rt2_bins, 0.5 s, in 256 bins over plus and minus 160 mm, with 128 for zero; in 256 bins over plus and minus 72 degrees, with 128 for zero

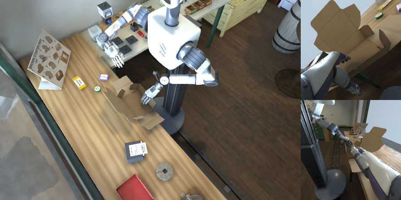R 186 -358 952, -43 42 -80, 47 86 21, 29, tips 55 104 74, 26 143 97, 4 153 102, -18 145 97, -39 121 88. L 223 16 852, 14 -3 -99, -98 12 -14, 96, tips 15 12 123, 21 -105 124, 4 -106 125, -13 -107 122, -27 -101 104. Base. Camera 759 661 2244, -33 -39 -86, -77 63 2

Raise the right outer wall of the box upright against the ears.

0 124 130 122 127 124 124 177 128 128 128 128 128 128 128 128 128 128 128 128 128 128 128 128 123 124 124 129 119 0 128 128 128 128 128 128 128 128 128 128 128 128 128 128 128 128 128 128
